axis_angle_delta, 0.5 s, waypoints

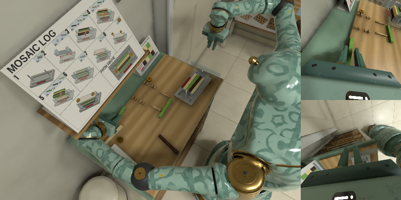R 446 -331 142, 0 -1 -100, -100 10 0, 16. L 674 213 54, 5 -83 -56, -100 -7 0, 21. Base. Camera 248 451 972, 32 -38 -87, -84 -54 -7

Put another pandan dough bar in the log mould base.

right position: 0.0 0.0 0.0
left position: 0.1 0.1 -1.7; rotation: 0.36 -0.40 0.85 0.1
base: 0.0 0.0 0.0
